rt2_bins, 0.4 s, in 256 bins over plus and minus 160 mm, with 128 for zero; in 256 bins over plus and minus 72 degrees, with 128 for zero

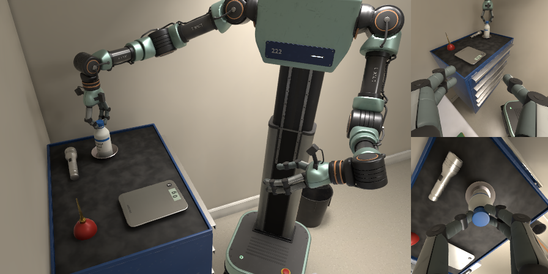R 422 -654 151, 0 0 -100, -100 2 0, 18, tips 0 -18 144, 12 16 145, -12 19 145. L 541 42 213, -5 -91 -40, -99 9 -8, 85, tips 0 52 145, 12 -50 146, -12 -50 146. Camera 1272 130 808, -77 -32 -55, -38 92 1

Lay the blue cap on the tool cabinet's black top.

0 128 130 128 128 128 188 249 128 128 128 128 128 128 128 128 128 128 128 128 128 128 128 83 128 128 128 128 128 128 128 128 128
